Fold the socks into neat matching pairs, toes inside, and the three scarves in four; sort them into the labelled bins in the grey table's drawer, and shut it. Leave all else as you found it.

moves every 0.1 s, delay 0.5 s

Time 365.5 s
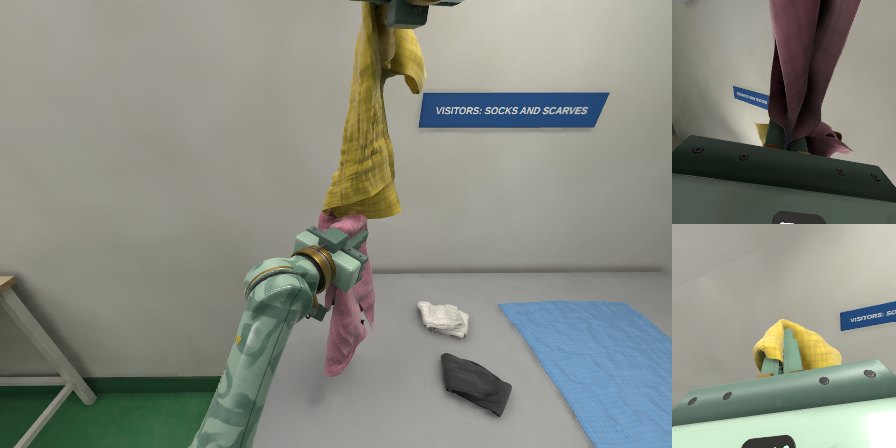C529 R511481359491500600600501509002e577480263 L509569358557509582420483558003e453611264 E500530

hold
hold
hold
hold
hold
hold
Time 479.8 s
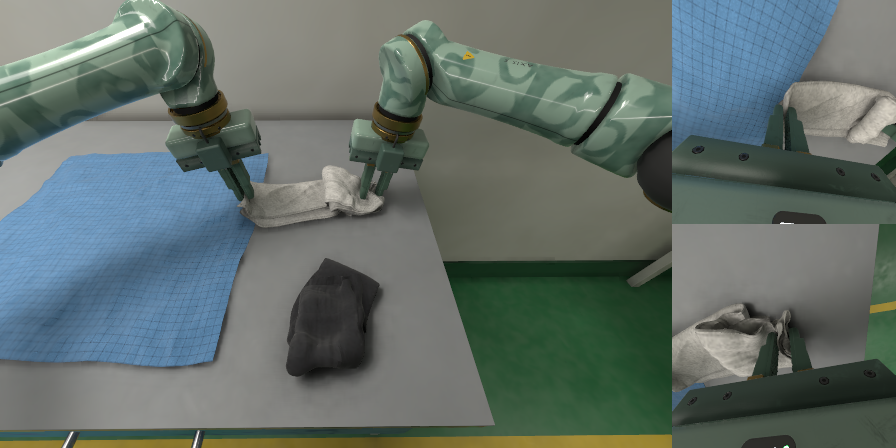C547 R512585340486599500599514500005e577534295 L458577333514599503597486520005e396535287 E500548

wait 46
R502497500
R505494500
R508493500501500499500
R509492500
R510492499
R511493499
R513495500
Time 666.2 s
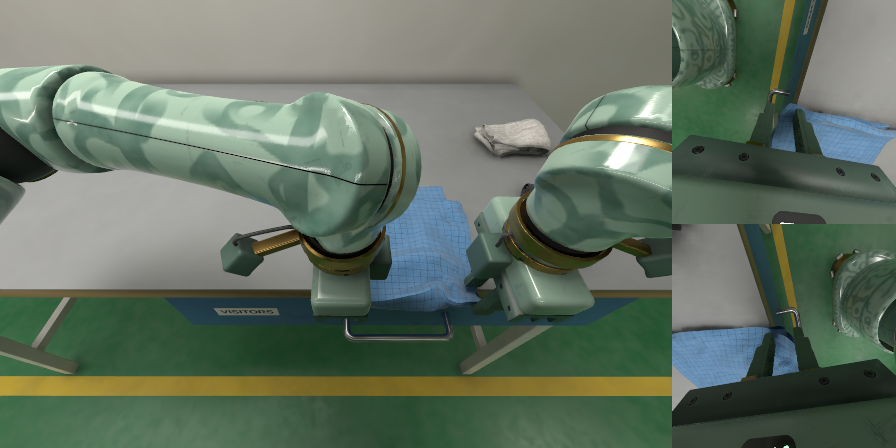C549 R541581285501600506499506400026e613535275 L497581285500600506501494600026e427529298 E500550

hold
hold
R500491500 L500491499
R500483500 L499483499
R500478499 L499478500
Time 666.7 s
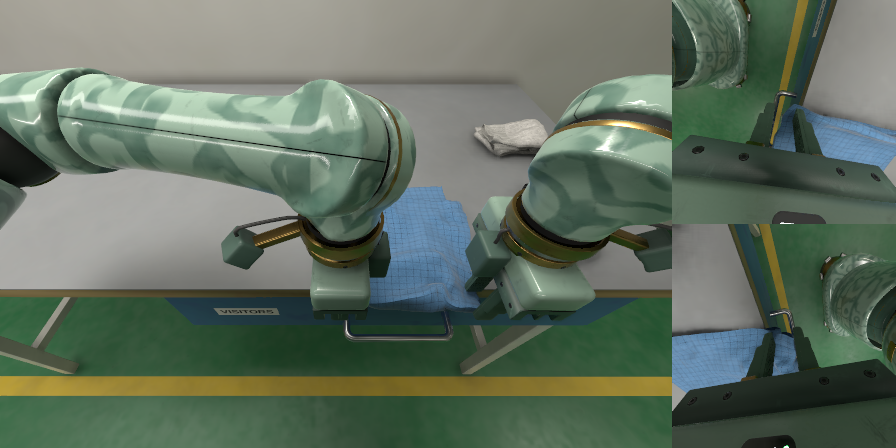C549 R541581284501600501499501400026e612535275 L497581284500600500501500600026e426530298 E500550

R501478499501499501500 L498478500
R502480500501498501500 L497479500501500501500
R503481501501496500506 L496481500501500500505
R504482502501495499500 L493482502501500500500
R505482504502495499503 L489482504501500500504e489491496
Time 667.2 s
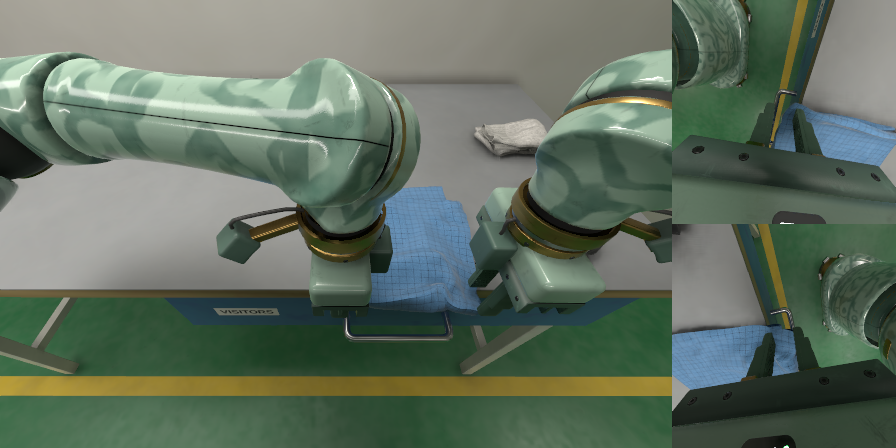C549 R541576284501600500499500400026e612532275 L497576284500600500501500600026e426525297 E500550

R507481505502494500500 L486482506502500500500
R509482507502494500504 L482482507502500500503
R511483509501494500500 L478483509
R512484511501494500503 L475484512501500501503
R513485513502495499500 L471485514502500501500
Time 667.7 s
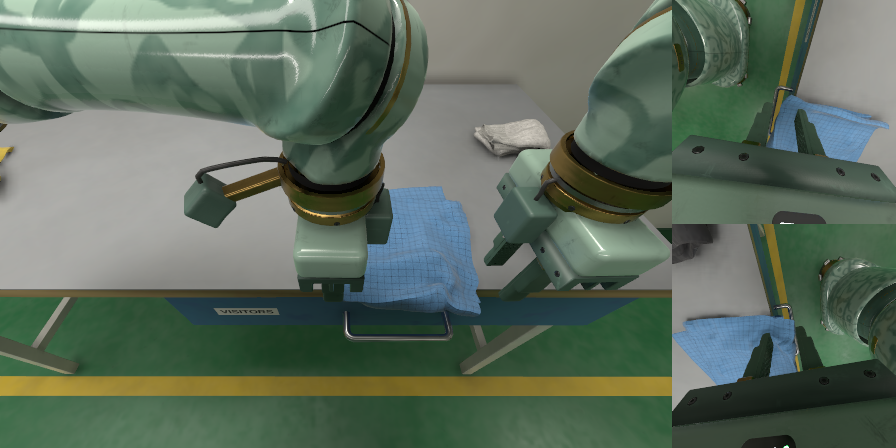C549 R543566285501600502506502400034e613525274 L494565285500600502501498600034e423517295 E500550

R514486514502494499500 L469486514
R514488515502494500500 L466488515502500500500
R516490516502495500505 L465490516502500500506e469504486
R516492516502495499500 L464492516e471507486
R516494516502495499500 L463494517501499501500e472507485
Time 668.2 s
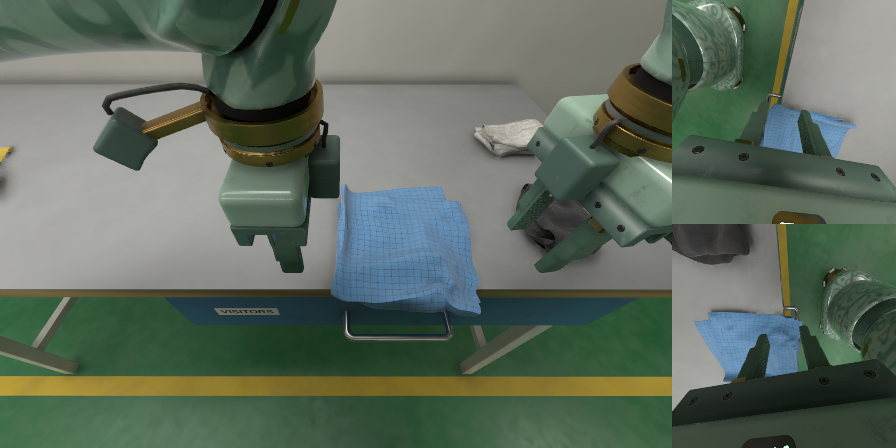C549 R548556290500600504517504402041e616520268 L483556291500600504501496600040e410512290 E500550

R515495515502496500500 L465495516e475506485
R515497515502496500504 L467497515501500501504e479508487
R513498514501496499500 L470498514502500501500
R511498511501497499500 L474499512
R507499506 L485499506
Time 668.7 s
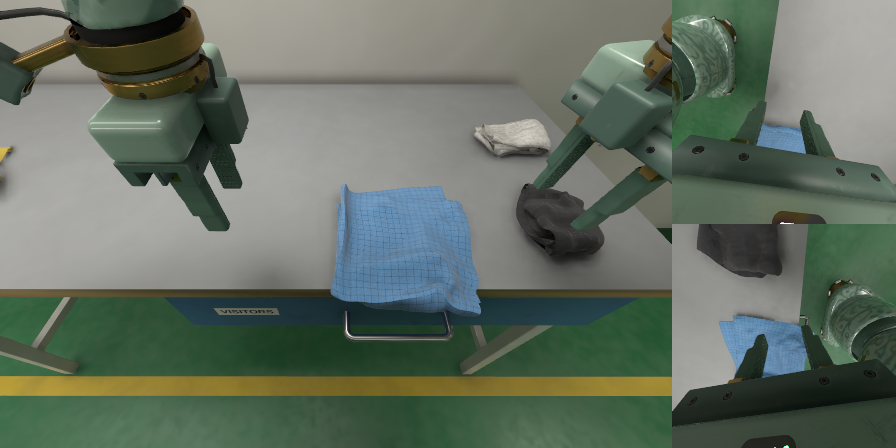C549 R557551299500600507527507404046e619518264 L463551300500600507501493600046e393515282 E500550

L495499501
hold
hold
hold
B500503500
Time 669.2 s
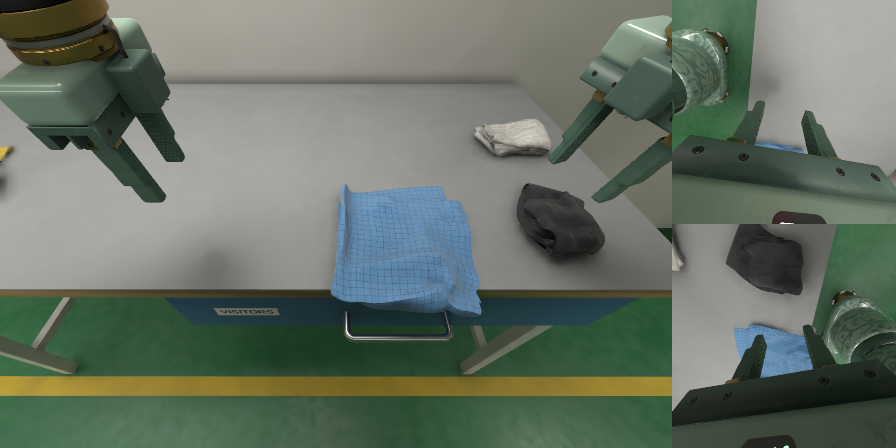C549 R564549306500600509534508406050e621518262 L447549307500600509500491600050e384518276 E500550

B500508500
B501514500
B502521500
B502526500
B502531499
B502537499
